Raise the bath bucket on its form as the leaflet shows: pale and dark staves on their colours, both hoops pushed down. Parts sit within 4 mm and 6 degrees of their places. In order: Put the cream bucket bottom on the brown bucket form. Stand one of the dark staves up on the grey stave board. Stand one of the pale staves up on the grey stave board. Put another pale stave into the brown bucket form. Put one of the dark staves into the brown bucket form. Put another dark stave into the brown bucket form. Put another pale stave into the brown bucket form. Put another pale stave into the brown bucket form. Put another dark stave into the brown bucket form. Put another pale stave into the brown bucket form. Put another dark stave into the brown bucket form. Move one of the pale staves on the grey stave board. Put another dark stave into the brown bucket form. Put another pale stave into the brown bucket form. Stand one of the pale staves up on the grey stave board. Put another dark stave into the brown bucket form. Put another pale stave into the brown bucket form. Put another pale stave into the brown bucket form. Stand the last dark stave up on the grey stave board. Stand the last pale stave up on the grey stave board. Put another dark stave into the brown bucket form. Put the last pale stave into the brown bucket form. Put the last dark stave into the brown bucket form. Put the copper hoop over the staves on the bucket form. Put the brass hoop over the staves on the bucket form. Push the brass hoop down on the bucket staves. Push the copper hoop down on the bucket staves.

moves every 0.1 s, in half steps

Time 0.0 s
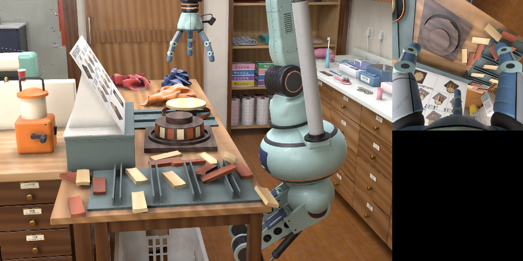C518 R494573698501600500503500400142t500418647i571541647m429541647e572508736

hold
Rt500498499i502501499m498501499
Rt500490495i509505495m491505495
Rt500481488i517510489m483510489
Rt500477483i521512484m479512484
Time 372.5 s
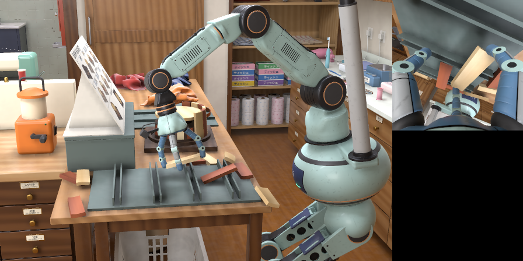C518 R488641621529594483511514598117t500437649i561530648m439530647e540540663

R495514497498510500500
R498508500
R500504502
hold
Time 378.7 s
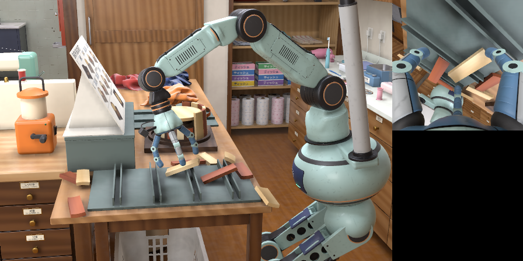C518 R487638621534593486477523594113t500435647i555532647m444532647e538543662

R507494503483426495500t500505500i490494500m509495500
R508494500484426493500t500506500i490494500m509495500
R508494500486426491500t500508500i490494500m509495500
R508496500489426488500t500508500i490494500m509494500
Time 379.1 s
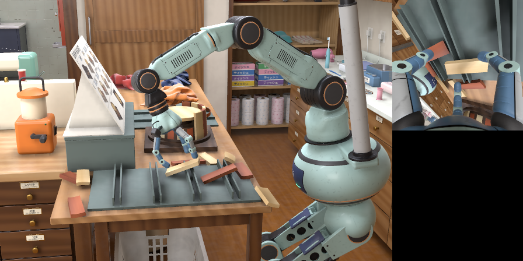C518 R489637622544590496433536565089t500443647i542525647m456526647e535549659

R506496501489426486500t500509500i490494500m510494500
R508496498491426485500t500508500i496497500m510494500
R510494498493424483500t500509500i495497500m505497500
R510494498497426482500t500512500m505497500
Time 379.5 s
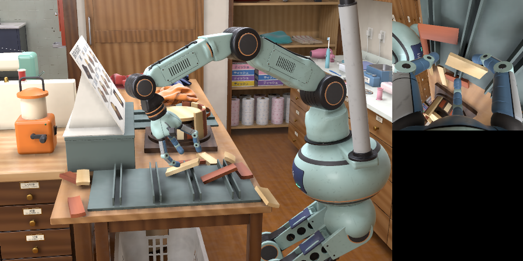C518 R491635622550585516414547517068t500453647i535520647m466520647e533557652

R508496500499426484500t500502500i496498499m504498499
R510496500501426484500t500509498i485492496m515491496
R510494500503424483500t500504499i496498499m504498499
R512494498505426483500t500513497i488493496m511493496
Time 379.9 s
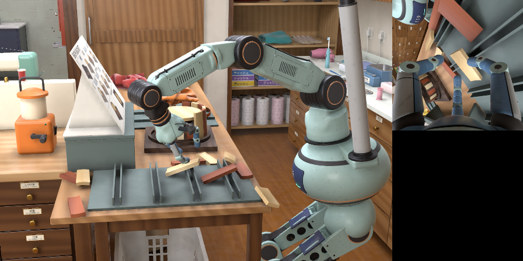C518 R492634623544579543424558469046t500463646i524514645m476514645e534561644

R512496498509426482500t500501501i507504502m493504502
R512496500511426486500m493504502
R512494500512426488500
R514494499512426489500
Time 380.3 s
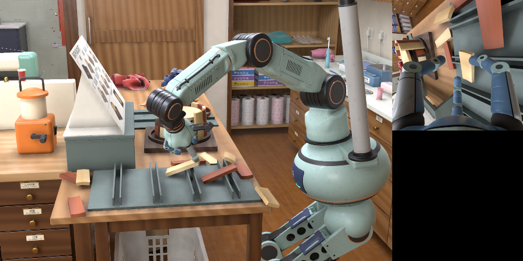C518 R494633624522571567458568440054t500465647i530517647m470517647e541557637

R514494499515426491500
R515494501517426493500
R515494501517424495500
R515494501516426497500
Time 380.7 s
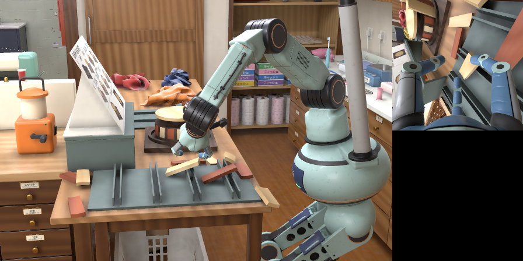C518 R496631624485563576499577436056t500464647i531518647m469518647e551546635

R515494503516426499500
R513494506516426501500
R513494506517426505500
R513494506516428507500
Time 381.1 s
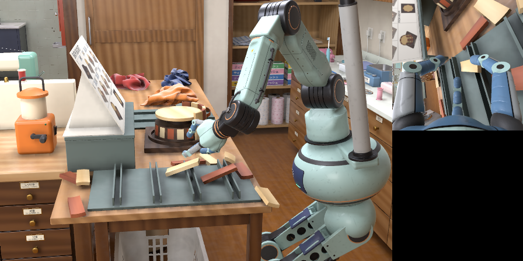C518 R498630625444553564529584455056t500464647i531518647m469518647e561534640

R513494506516426509500
R512494508514426509500
R512496508512426512500
R510498508508438511500
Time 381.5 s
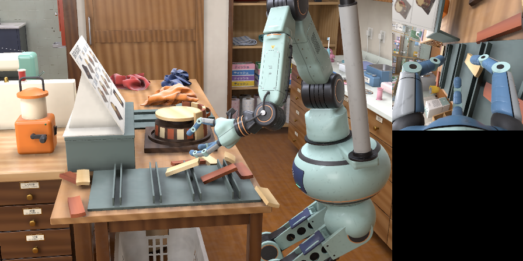C518 R499628626414543529540590485056t500464647i531518647m469518647e567526648

R507502505505456507500
R504506501503476506500
R502508500
hold
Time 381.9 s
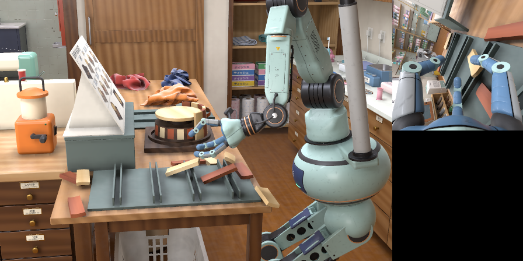C518 R501629626409539511539592496056t500464647i531518647m469518647e567524651

hold
hold
hold
R498510502500500498500
R499520506
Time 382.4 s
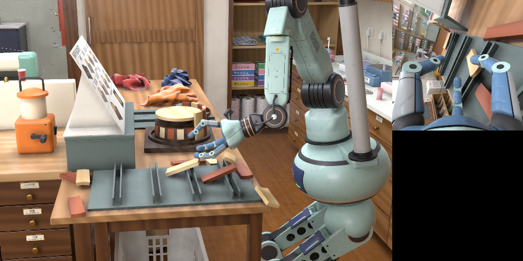C518 R500631626409540511539592496056t500464647i531518647m469518647e567525651

R502526508
R502526508500500498500
R501520504
R500512502
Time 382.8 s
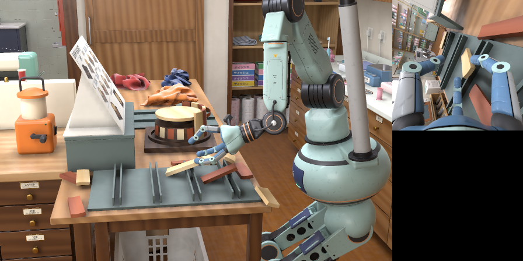C518 R501635627409540510540591495056t500464647i531518647m469518647e564527648

R500506500
hold
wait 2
R500502500
R500506500
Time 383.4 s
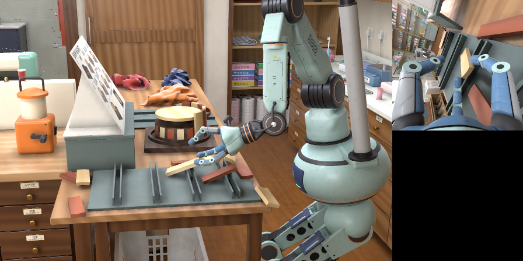C518 R501636627409540510540591495056t500464647i531518647m469518647e564528648

R500510500
R500514500
R500512500
R500510498
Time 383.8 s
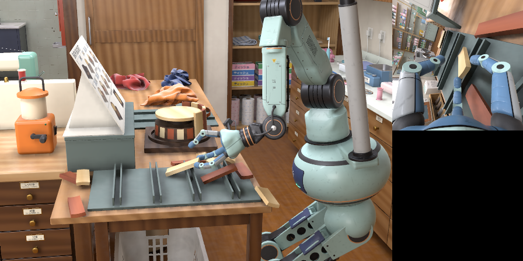C518 R501639627409540511540591495056t500464647i531518647m469518647e562530646

hold
R500502500
Rt500506500i495497500m506497500
Rt500512500i489494500m511494500
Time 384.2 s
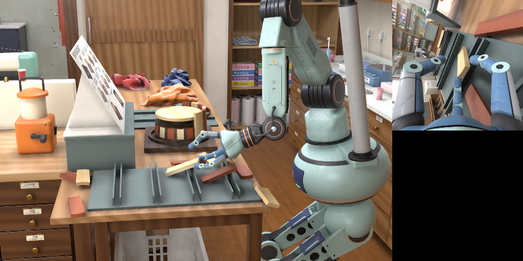C518 R501639627409540510540591495050t500467647i529517647m472516647e562530645

Rt500512500i489494500m511494500
Rt500502499i497498499m504498499
Rt500502498i494497497m507497497
Rt500505497i489495495m511495495
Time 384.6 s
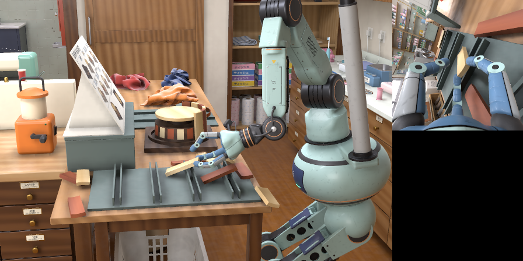C518 R501639627409540510540591495037t500475645i525513646m477512647e562530645

Rt500508497i487494494m512494494
Rt500505498i488495495m512495495
hold
hold
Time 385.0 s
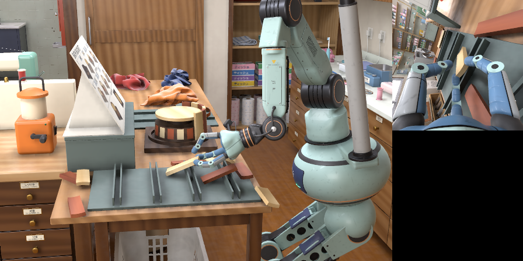C518 R501639627409541510540591495030t500481643i524510645m477509645e562530645

hold
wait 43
R494488501500500488500
R484474503497500474500
R475464507494500460500
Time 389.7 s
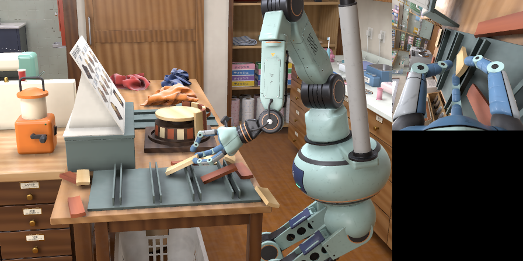C518 R499637627413549510548587495030t500481643i524510645m477508645e564525652

R467460508494500450500
R465462507494500448500
R464466503492500451500
R465472501494498456500
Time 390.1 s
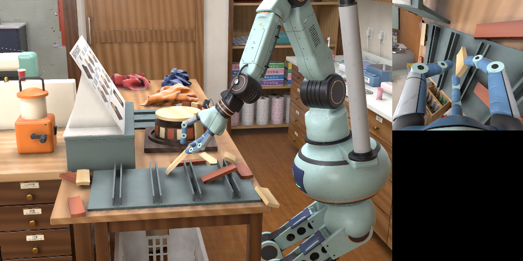C518 R493630629436577508576564490030t500481643i524510645m477508645e571517668

R470478502495498464500
R482488501498498478500
hold
R502500500500500498500
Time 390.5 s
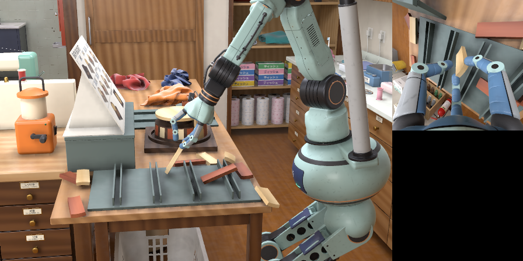C518 R489627629450586505586550490030t500481643i524510645m477508645e570517670

hold
hold
hold
hold
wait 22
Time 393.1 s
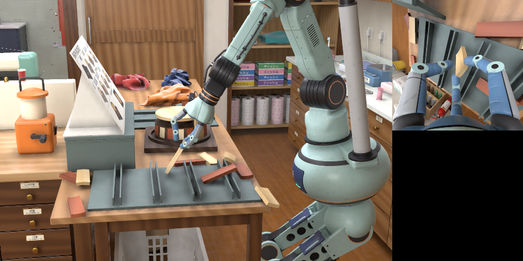C518 R489627629450587505586550489030t500481643i524510645m477508645e570517670

R500488500
R500472502500502500500
R498460511500510498500
R498454521500522498500
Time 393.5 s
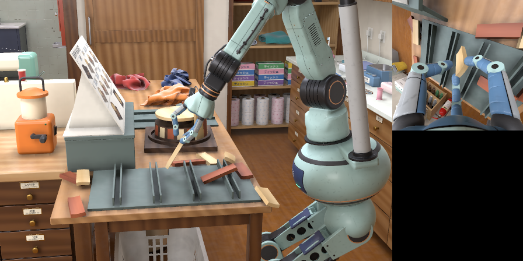C518 R489622630451587506586550487030t500481643i524510645m477508645e572515672

R497452539499542496500
R496454554499558494500
R493458560497566493500
R493460560497568494500
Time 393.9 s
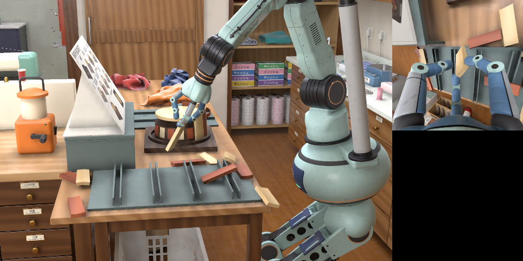C518 R488612640459589522576546454030t500481643i524510645m477508645e574515674

R492458563497570494500
R492458565497570494500
R492458565495570495500
R492460565495568497500
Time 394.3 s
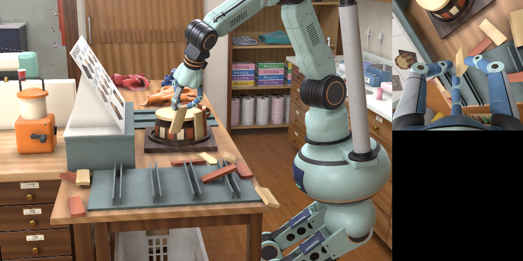C518 R487603654478591535545541421030t500481643i524510645m477508645e571516674

R493464567495568497500
R493470569495568497500
R492482573494568499500
R491492577494568499500
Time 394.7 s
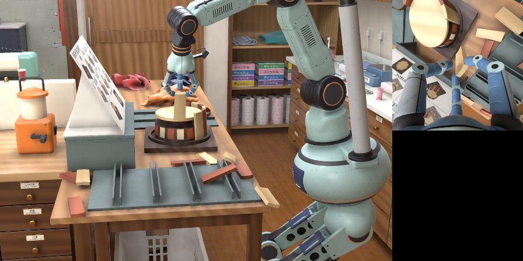C518 R486597669498593537500537407030t500481643i524510645m477508645e566517677

R493494579494568501500
R493494579494568501500
R493494581494570503500
R491496581496568503500
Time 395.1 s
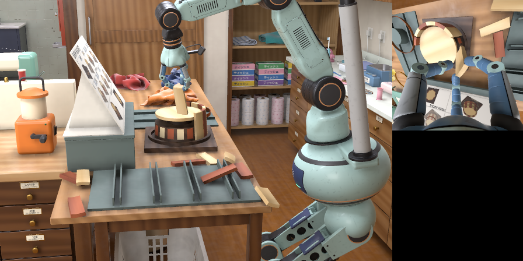C518 R485596686514595528453532418030t500481643i524510645m477508645e561520681

R493496581496568503500
R493494581495568505500
R495496578497568507500
R495496580497568507500
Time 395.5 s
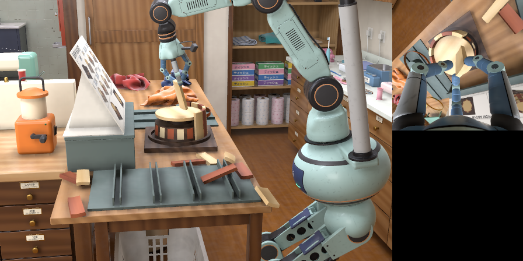C518 R484595703523596515417527451030t500481643i524510645m477508645e556523688

R495496580497568507500
R495494578499566506500
R495494578500566508500
R495496578500568508500
